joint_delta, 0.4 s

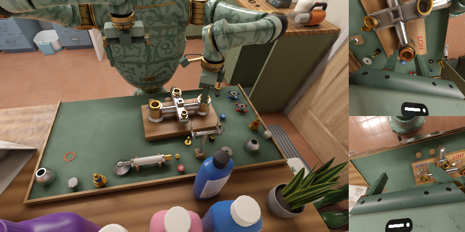R joints 128 26 -88 121 -96 109 -120, 342 -64 1098, 0 0 -100, 0 100 0, 110. L joints 105 44 -84 112 -124 120 -87, 453 182 1011, -1 0 -100, -91 41 1, 44. Torso joints 280. Base. Camera 892 -19 1440, -63 13 -76, 17 98 3

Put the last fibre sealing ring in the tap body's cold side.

R487569447487464496441441 L546523485453516523421500 B500500500
